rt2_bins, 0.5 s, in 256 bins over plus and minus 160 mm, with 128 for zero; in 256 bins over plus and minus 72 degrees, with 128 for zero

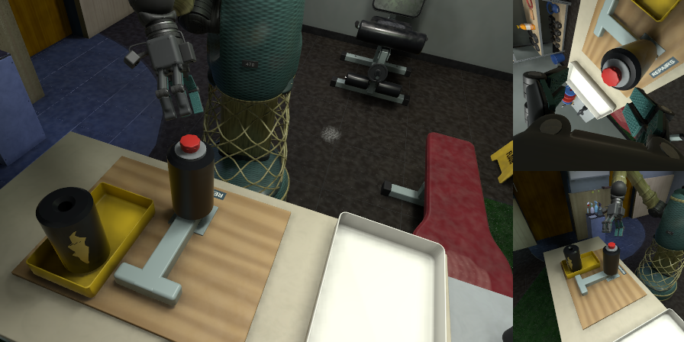R 831 -101 336, 53 36 -77, -84 6 -55, 100. Camera 1414 43 778, -71 2 -71, -7 99 9

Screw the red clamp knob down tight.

0 120 123 146 141 110 127 28
